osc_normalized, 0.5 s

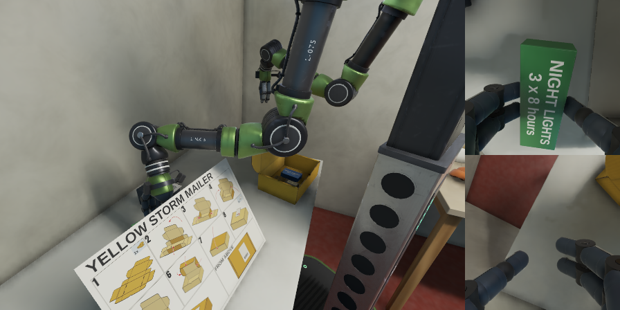R 576 -163 302, 0 0 -100, -87 50 0, 28, tips 0 -23 145, 12 22 147, -12 22 147. L 303 542 125, 10 21 -97, -98 -12 -13, 36, tips 0 27 145, 12 -26 146, -12 -27 147. Base. Camera -195 663 582, 68 -55 -48, -63 -78 0

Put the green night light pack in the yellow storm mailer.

[-0.002, 0.000, 0.002, 0.000, 0.000, 0.000, 0.55, 0.000, 0.000, 0.000, 0.000, 0.000, 0.000, 0.000, 0.000, 0.000, 0.212, -0.624, 0.263, 0.086, -0.128, -0.536, 0.66, 0.000, 0.000, 0.000, 0.000, 0.000, 0.000, 0.000, 0.000, 0.000, 0.000, 0.000, 0.000]
